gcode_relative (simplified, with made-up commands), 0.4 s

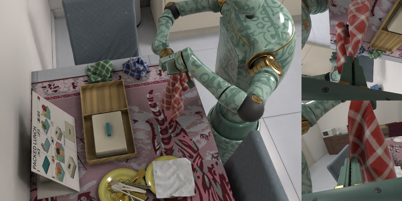R 364 80 347, -29 96 -3, 96 29 0, 2. L 407 141 449, 1 -51 -86, 100 0 1, 3. Base. Camera 697 1174 1629, -10 -61 -79, -98 19 -1

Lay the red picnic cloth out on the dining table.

T1 G91 G1 X2.7 Y-18.7 Z2.1 A-6.8 B-3.3 C-3.0 S0.0
T2 G91 G1 X-2.4 Y-4.2 Z-9.8 A-0.7 B0.0 C-0.1 S0.8
